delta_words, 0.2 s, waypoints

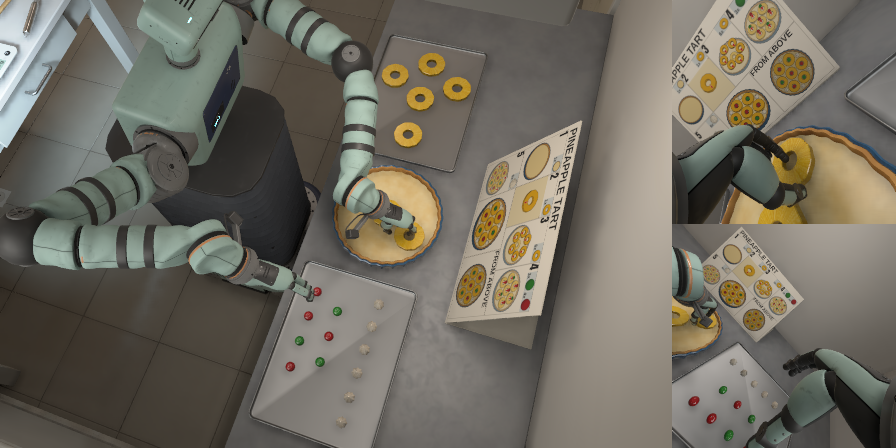R -192 1024 305, 0 100 0, 95 0 -32, 81, tips 13 -10 103, 20 89 104, 5 90 105. L 32 1247 498, 0 100 0, -99 0 12, 21, tips 13 -16 104, 13 -62 105, 6 -37 55. Base. Camera 1293, -9 92 39, 100 9 0

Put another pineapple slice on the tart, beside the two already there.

R right 0 tipaway 0t500500500i500500500m500500500 L right 1 up 18 away 25 cw 1 open 2t500501500i500497500m500501506 B501501500
